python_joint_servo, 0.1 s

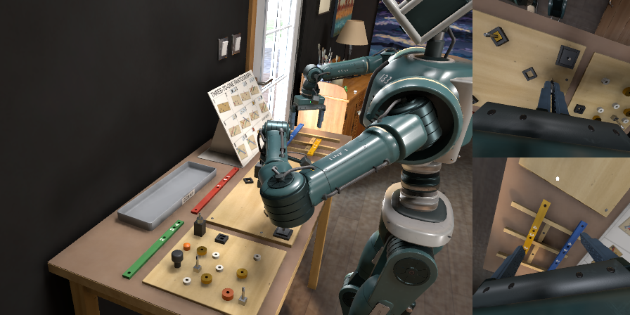R joints 78 80 -89 110 -96 80 -100, 389 -399 104, 1 0 -100, 76 65 0, 110. L joints 59 49 -75 125 68 -94 74, 349 173 74, 0 0 -100, -5 100 0, 5. Torso joints 492. Base. Camera 102 1058 642, 33 -84 -43, -92 -39 4
right.servo_j([1.362, 1.394, -1.558, 1.915, -1.677, 1.397, -1.742])
right.gripper.move(0.110)
left.servo_j([1.025, 0.863, -1.309, 2.175, 1.190, -1.632, 1.299])
left.gripper.move(0.005)
torso.move(0.492)
base.move(0.000, 0.000, 0.000)

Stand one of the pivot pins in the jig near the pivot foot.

right.servo_j([1.362, 1.395, -1.558, 1.917, -1.677, 1.397, -1.741])
left.servo_j([1.034, 0.716, -1.348, 2.094, 1.156, -1.637, 1.200])
left.gripper.move(0.000)
